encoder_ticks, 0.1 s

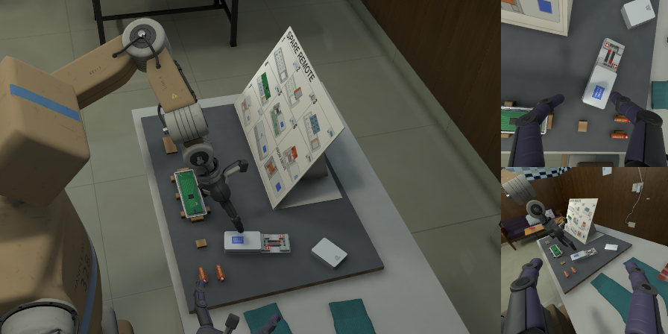R joints 10 68 14 142 -49 10 -167, 358 -196 1061, 49 82 -31, 80 -56 -21, 126, tips 0 -74 146, 0 74 147. L joints 115 17 -114 110 -62 -4 -78, 439 133 893, 33 -8 -94, 16 -98 14, 71, tips 0 48 146, 0 -40 147. Torso joints 438. Base. Camera 176 -723 2006, 23 65 -73, 96 -28 5
2167,2822,2210,3665,1493,2160,151,126,0,-74,146,0,74,147,3360,2247,749,3300,1342,1997,1162,71,0,48,146,0,-40,147,438,0,0,2048

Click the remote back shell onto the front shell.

2165,2820,2210,3665,1493,2159,148,126,0,-74,146,0,74,147,3362,2192,717,3264,1392,1947,1013,67,0,43,146,0,-41,147,438,0,0,2048
